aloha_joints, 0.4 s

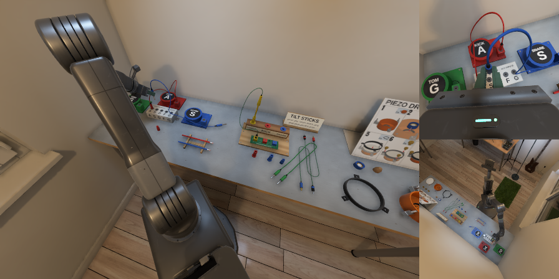R joints -5 48 81 -59 48 107, 706 -116 171, 33 -60 -73, -87 -49 0, 12. Torso joints 455. Base. Head -30 52. Camera -103 -37 690, 53 -31 -79, -50 -87 0
[-0.092, 0.844, 1.416, -1.024, 0.831, 1.859, 0.11, 0.455, 0.000, 0.000, 0.000, -0.518, 0.906]

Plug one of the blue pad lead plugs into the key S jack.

[-0.101, 0.946, 1.456, -1.190, 0.784, 2.072, 0.00, 0.455, 0.000, 0.000, 0.000, -0.518, 0.906]
